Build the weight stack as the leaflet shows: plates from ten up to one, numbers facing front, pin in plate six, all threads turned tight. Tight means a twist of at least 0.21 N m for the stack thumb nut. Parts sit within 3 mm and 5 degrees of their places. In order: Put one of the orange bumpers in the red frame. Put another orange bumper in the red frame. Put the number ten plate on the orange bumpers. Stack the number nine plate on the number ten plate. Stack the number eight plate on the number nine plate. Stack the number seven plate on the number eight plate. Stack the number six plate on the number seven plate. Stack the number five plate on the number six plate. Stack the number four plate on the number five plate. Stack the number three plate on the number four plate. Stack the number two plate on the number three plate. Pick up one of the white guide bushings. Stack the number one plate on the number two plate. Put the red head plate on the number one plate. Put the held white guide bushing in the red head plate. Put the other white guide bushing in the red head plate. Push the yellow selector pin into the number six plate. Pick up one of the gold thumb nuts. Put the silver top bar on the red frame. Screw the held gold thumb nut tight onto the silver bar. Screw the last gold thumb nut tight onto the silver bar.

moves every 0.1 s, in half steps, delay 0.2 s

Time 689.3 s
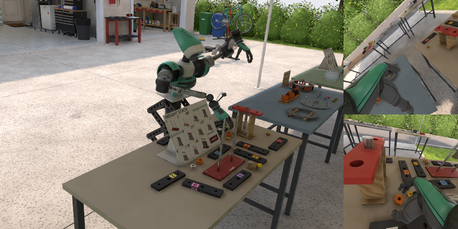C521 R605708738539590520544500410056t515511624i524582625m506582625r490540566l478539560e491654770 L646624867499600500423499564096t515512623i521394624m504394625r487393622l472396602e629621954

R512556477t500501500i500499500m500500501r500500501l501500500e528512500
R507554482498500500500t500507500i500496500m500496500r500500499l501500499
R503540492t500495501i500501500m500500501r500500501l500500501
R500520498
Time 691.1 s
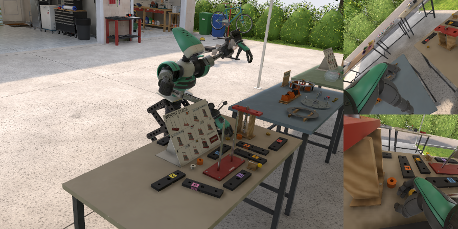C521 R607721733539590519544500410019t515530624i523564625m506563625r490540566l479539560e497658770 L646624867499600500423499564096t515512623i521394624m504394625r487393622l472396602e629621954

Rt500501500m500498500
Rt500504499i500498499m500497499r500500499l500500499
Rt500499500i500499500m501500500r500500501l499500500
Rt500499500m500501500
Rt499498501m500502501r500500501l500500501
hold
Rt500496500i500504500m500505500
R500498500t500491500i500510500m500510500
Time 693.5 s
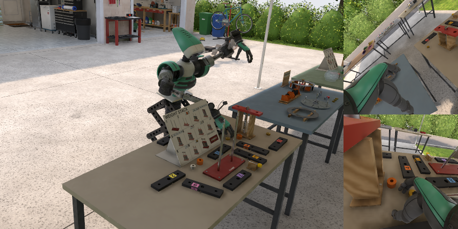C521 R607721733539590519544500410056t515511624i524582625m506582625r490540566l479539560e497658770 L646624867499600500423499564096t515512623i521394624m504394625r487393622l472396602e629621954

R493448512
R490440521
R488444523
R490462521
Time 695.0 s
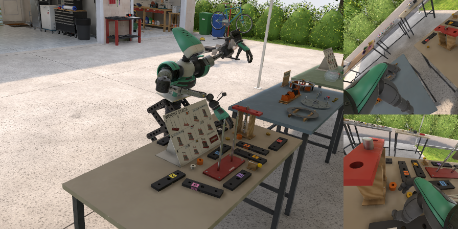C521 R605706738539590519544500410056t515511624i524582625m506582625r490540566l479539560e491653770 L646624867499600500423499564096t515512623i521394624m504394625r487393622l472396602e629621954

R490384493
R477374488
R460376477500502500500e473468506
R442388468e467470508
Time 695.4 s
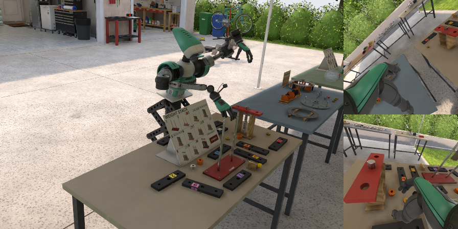C521 R604689737540590519544500410056t515511624i524582625m506582625r490540566l479539560e490648770 L646624867499600500423499564096t515512623i521394624m504394625r487393622l472396602e629621954

R423406456502504500500
R408420447502504500500
R396440442500504502500
R390452438500504500500
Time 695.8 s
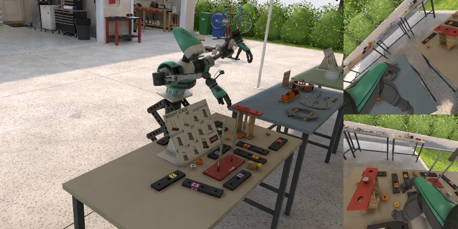C521 R591664730540590519542500409056t515511624i524582625m506582625r490540566l479539560e481642772 L646623867499600500423499564096t515512623i521394624m504394625r487393622l472396602e629621954

R388462438500504500500
R388464436500506500500
R388462436
R388462436500504502500
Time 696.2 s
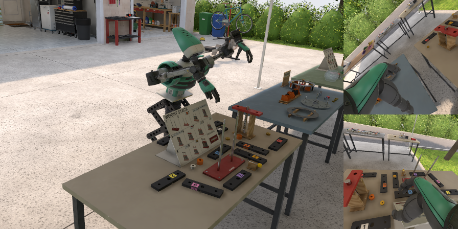C521 R571655719541590518540500408056t515511624i524582625m506582625r490540566l479539560e473644774 L646624867499600500423499564096t515512623i521394624m504394625r487393622l472396602e629621954

R388464436500506502500
R388464438
R388464438500506500500e498484504
R390464438e508476503
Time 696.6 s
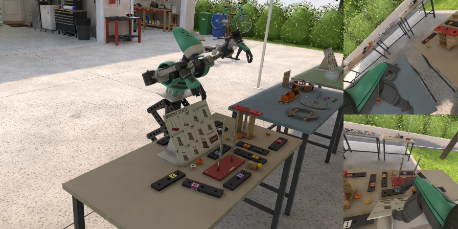C521 R548648706541590516537500407056t515511624i524582625m506582625r490540566l479539560e468644776 L646624867499600500423499564096t515512623i521394624m504394625r487393622l472396602e629621954

R398466443500506500500
R409472449
R433476461500504502500
R456486475
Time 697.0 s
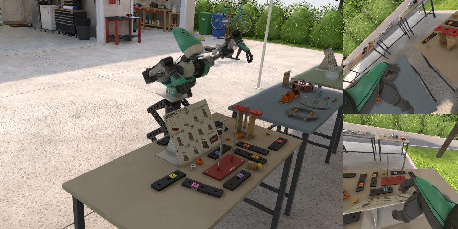C521 R524640692542589515533500406056t515511624i524582625m506582625r490540566l479539560e471639776 L646624867499600500423499564096t515512623i521394624m504394625r487393622l472396602e629622954

R479492488
hold
R500498500
hold
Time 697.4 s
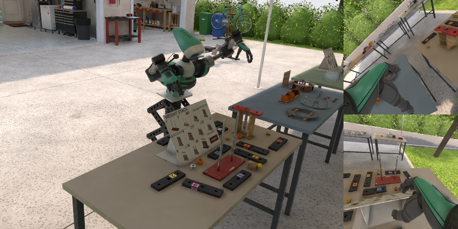C521 R516637687542590515532500405056t515511624i524582625m506582625r490540566l479539560e474635775 L646624867499600500423499564096t515512623i521394624m504394625r487393622l472396602e629621954

B500500501
B499501508
B498504521
B496507536
B494510550
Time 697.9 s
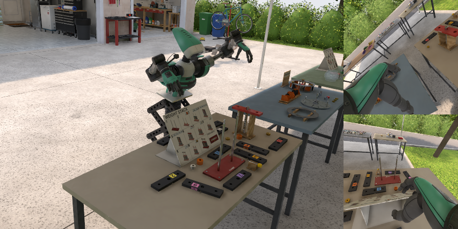C521 R517637687541590515533500406056t515511624i524582625m506582625r490540566l479539560e475635775 L646624868499600500423499564096t515512623i521394624m504394625r487393622l472396602e629621955

B491512562
B490514571
B490514576
B490514577
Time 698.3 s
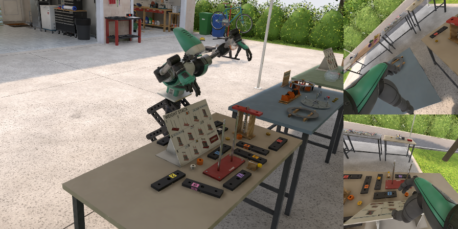C521 R545638693539590520545501411056t515511624i524582625m506582625r490540566l479539560e492635775 L649624888499600500415499553096t515512623i521394624m504394625r487393622l472396602e621621972

B490514575
B491514570
B492512562
B494509550
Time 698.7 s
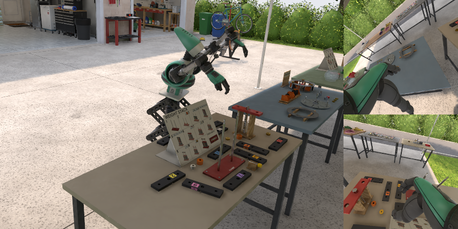C521 R588637710534590528563501422056t515511624i524582625m506582625r490540566l479539560e519635778 L648624923499600500406499534096t515512623i521394624m504394625r487393622l472396602e602621999

B496506535
B498504519
hold
hold
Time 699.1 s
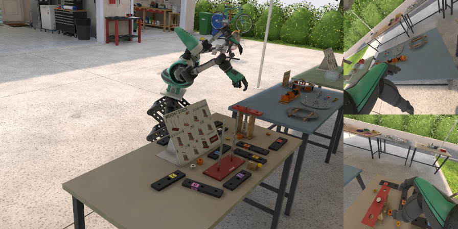C521 R615637728529590532574500432056t515511624i524582625m506582625r490540566l479539560e537635784 L643624947499600499402500519096t515512623i521394624m504394625r487393622l472396602e587622999

hold
hold
hold
R500514502
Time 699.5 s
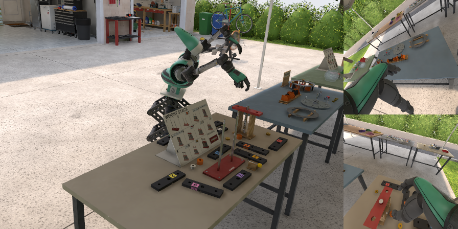C521 R617637728529590533574500433056t515511624i524582625m506582625r490540566l479539560e538635785 L642624948499600500402499518096t515512623i521394624m504394625r487393622l472396602e586621999

R500536502
R502566500
R502590500
R504612500
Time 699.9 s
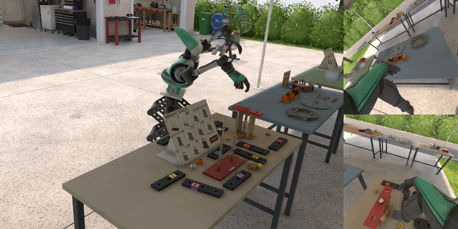C521 R617642729529590533574500433056t515511624i524582625m506582625r490540566l479539560e534640783 L642624949499600500402499518096t515512623i521394624m504394625r487393622l472396602e586621999

R504624502
R504628502500498500500
R504630502
R504630502
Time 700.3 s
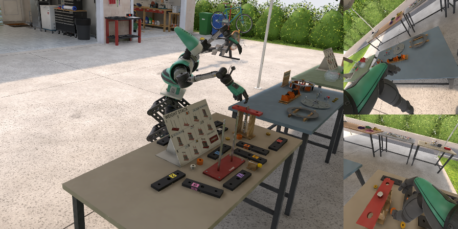C521 R618665729529590533575501433056t515511624i524582625m506582625r490540566l479539560e524649782 L642624949499600500402499518096t515512623i521394624m504394625r487393622l472396602e586621999

R504628504500500498500
R502620502
R502606502
R502578502
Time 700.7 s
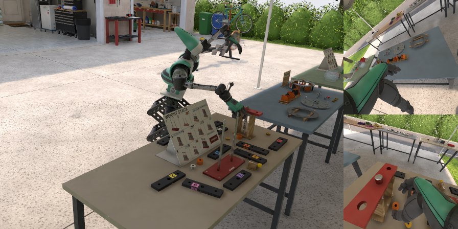C521 R619692729529590533575500434056t515511624i524582625m506582625r490540566l479539560e520653782 L642624949499600500402499518096t515512623i521394624m504394625r487393622l472396602e586621999

R502550502
R500524500
hold
hold
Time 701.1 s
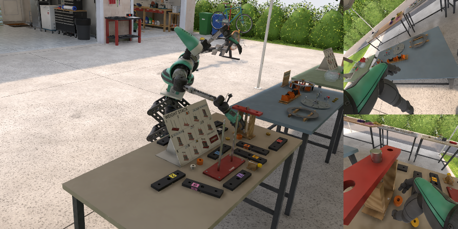C521 R619706730529590533575500434056t515511624i524582625m506582625r490540566l479539560e521654782 L642624948499600500402499518096t515512623i521394624m504394625r487393622l472396602e586621999

hold
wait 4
R506510494t500503500i500497500m500497500
R515524489t500505500i500498500m500498500r500500499l500500499
R521546485500498500500t501509500i500496500m500496500r500500498l500500498
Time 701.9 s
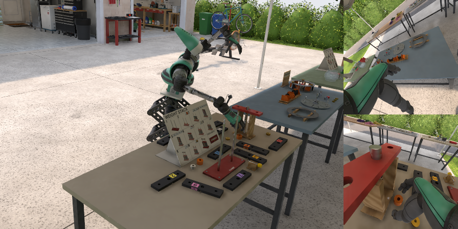C521 R619707730529590533575500434056t515511624i524582625m506582625r490540566l479539560e521654782 L642624949499600500402499518096t515512623i521394624m504394625r487393622l472396602e586621999

R521558483t500501500i500499500m500499500r500501500l501500500
R513556487t500499500i500499500m500499500r500500501l500500501
R507542492r500500501
R500522498
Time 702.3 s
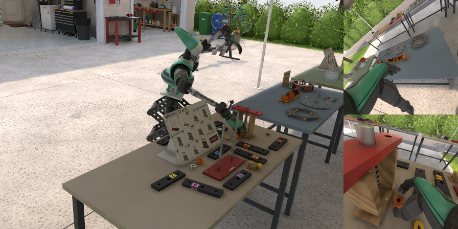C521 R624718726529590534576501435048t515516624i524579625m506579625r490540566l479539559e531658782 L642624948499600500402499518096t515512623i521394624m504394625r487393622l472396602e586622999

hold
hold
hold
Rt500503500i500497500m500497500
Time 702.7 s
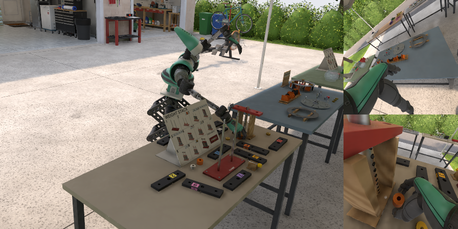C521 R624721726529590534576500434049t515515624i524579625m506579625r490540566l478539560e532659782 L642624949499600500402499518096t515512623i521394624m504394625r487393622l472396602e586621999

Rt500508500i500492500m500492500
Rt500512500i500488500m500488500
Rt500511500i500488500m500488500
Rt500510500i500495500m500495500
Rt500500499i500499500m500500499
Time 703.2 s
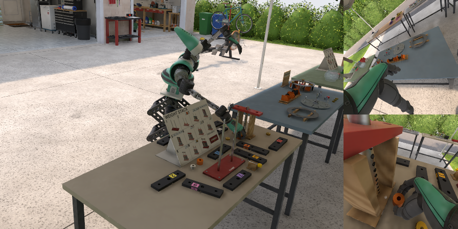C521 R624721726529590533576500434031t515523624i524570626m506570625r490540566l478539560e532659782 L642624949499600500402499518096t515512623i521394624m504394625r487393622l472396602e586621999

Rt500505498i499498499m500499499r500500499l501500499
Rt501509497i499495498m500495498r500500497l501500497
Rt501511497i499494498
Rt501511498i500494499m500494499r500500497
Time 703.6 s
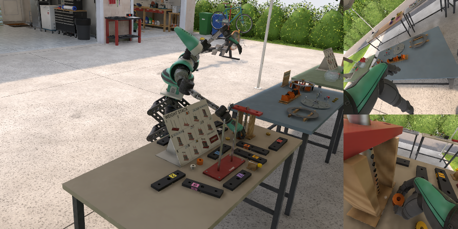C521 R624721726529590533576500434029t515524624i524569626m506568625r490540566l479539559e532659782 L642624949499600500402499518096t515512623i521394624m504394625r487393622l472396602e586621999

Rr500500497l501500497
Rm500495498r500500497
Rr500500497
R500496500r500500497l500500498
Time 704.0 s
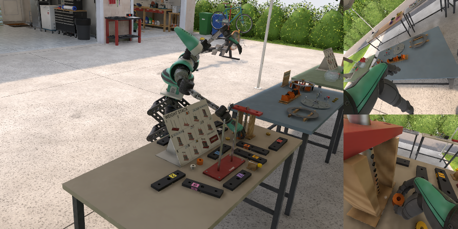C521 R624721726529590533576500434028t515525624i524568626m507567626r490540561l479539555e532659782 L642624949499600500402499518096t515512623i521394624m504394625r487393622l472396602e586621999

R500482500
R500462500r500501497l500500498
R500430500
R502404502
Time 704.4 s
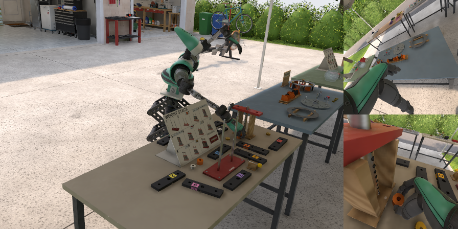C521 R624717726529590533576500434028t515525624i524568626m507568625r491540558l479539553e531658782 L642624948499600500402499518096t515512623i521394624m504394625r487393622l472396602e586621999

R502382502r499501499l500501499
R502370502
R500366500
R500366502r500502499l500501499
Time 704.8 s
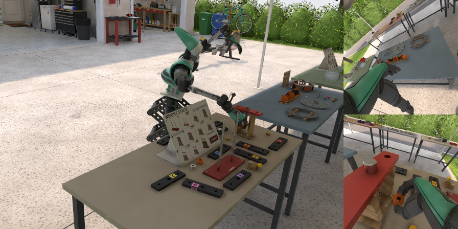C521 R624695726529590533575500434028t515525624i524568626m507568625r490541557l479540552e528653782 L642624949499600500402499518096t515512623i521394624m504394625r487393622l472396602e586621999

R506366506
R511366515500498500500e532462504
R520372529500496500500e538456507
R529376542500494500500e543454513
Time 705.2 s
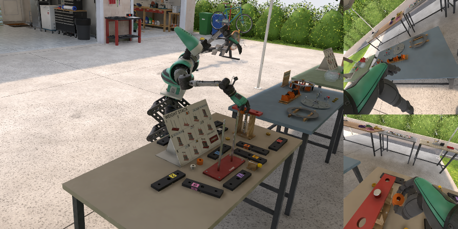C521 R624671727529590533575500434028t515525624i524568626m507568625r490543556l478541551e531650782 L642624948499600500402499518096t515512623i521394624m504394625r487393622l472396602e586621999

R542390559500494502500e545458515
R553402574500492500500e543460517
R560416588500490500500
R562432593500490500500
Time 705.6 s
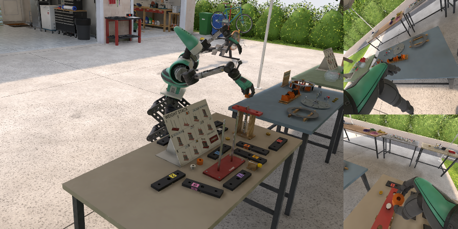C521 R631647736527590534578500437028t515525624i524568626m507568625r490543556l478541551e539641784 L642624949499600500402499518096t515512623i521394624m504394625r487393622l472396602e585621999

R564440593500490500500
R556454584500492500500
R542466563500492500500
R527478542t502511498i499494498l500501500
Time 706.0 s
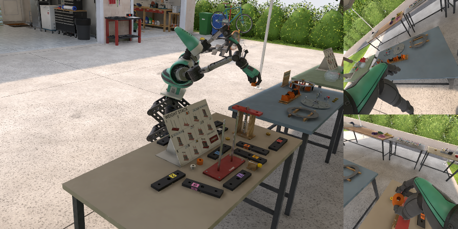C521 R644633757524590536582500443028t515525624i524568626m507568625r490543556l478541551e549633789 L642623949499600500402500518096t515512623i521394624m504394625r487393622l472396602e586622999

R515490519
hold
hold
R498500500
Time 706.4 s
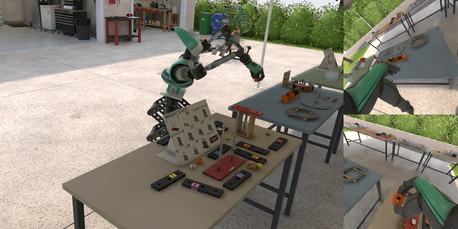C521 R648630762524590536583500445028t516525624i524568625m507567625r490543556l478542551e552632790 L642624949499600500402499518096t515512623i521394624m504394625r487393622l472396602e586622999

hold
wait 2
B499498500
B498496501
B496493502
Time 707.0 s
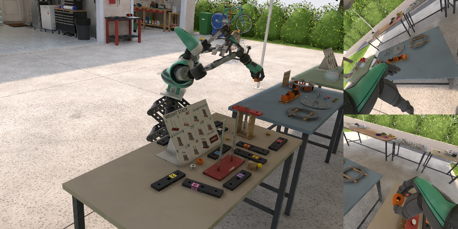C521 R648630762524590536583500445028t516525624i524568625m507567625r490543556l478542551e552632790 L642624949499600500402499518096t515512623i521394624m504394625r487393622l472396602e586622999

B495490502
B493486503
B492483503
B490480504
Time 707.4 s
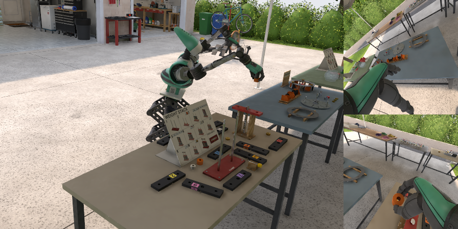C521 R647630760524590536584500445028t516525624i524568625m507567625r490543556l478542551e550632787 L640624947499600499402499518096t515512623i521394624m504394625r487393622l472396602e582622999

B489477505
B487474506
B486471506
B485469506
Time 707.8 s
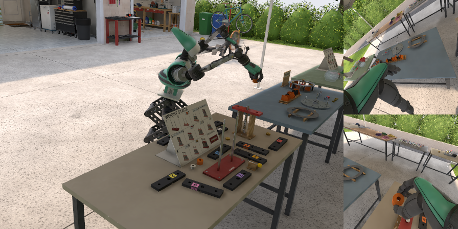C521 R643630754523590537584500446028t516525624i524568625m507567625r490543556l478542551e545632779 L634624940499600499401499517096t515512623i521394624m504394625r487393622l472396602e575622999

B484466507
B482464508
B481461508
B480459508
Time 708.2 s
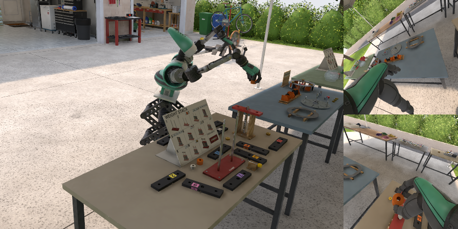C521 R638630746523590537585500448028t516525624i524568625m507567625r490543556l478542551e541632771 L626624932499600499401499515096t515512623i521394624m504394625r487393622l472396602e567622998

B479457509
B478455510
B478453510
B477452510
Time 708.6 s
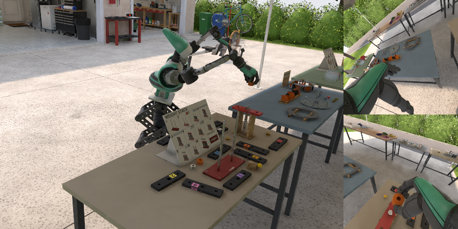C521 R630630733522590538587500450028t516525624i524568625m507567625r490543556l478542551e531632753 L613624918499600499401499512096t515512623i521394624m504394625r487393622l472396602e550622981

B476451510
B475449511
B475447511
B474446511
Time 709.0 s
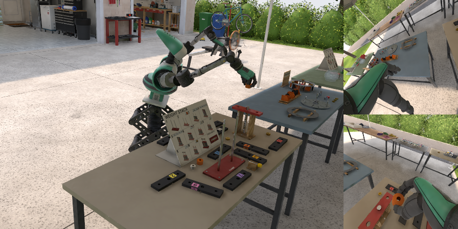C521 R623630720521590538588500452028t516525624i524568625m507567625r490543556l478542551e525632740 L602624905499600499400499510096t515512623i521394624m504394625r487393622l472396602e539622968

B474446511
B473446512
B473445512
B473445511
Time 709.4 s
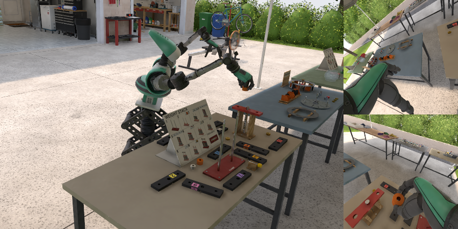C521 R615630704519590539589500455028t516525624i524568625m507567625r490543556l478542551e516632721 L588624888499600499400499507096t515512623i521394624m504394625r487393622l472396602e523622949

Rt500511497m500496499 B474444511
B474445512
B473445512
B473446511
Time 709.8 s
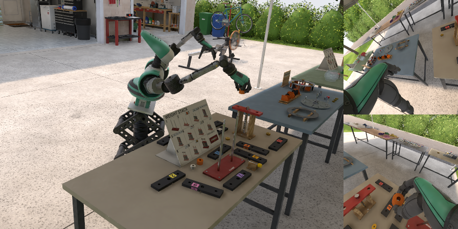C521 R607630688518590539591500458028t516525624i524568625m507567625r490543556l478542551e508632701 L573623871500600499400500503096t515512623i521394624m504394625r487393622l472396602e507622929

B474446511
B475447511
B475448511
B475450510
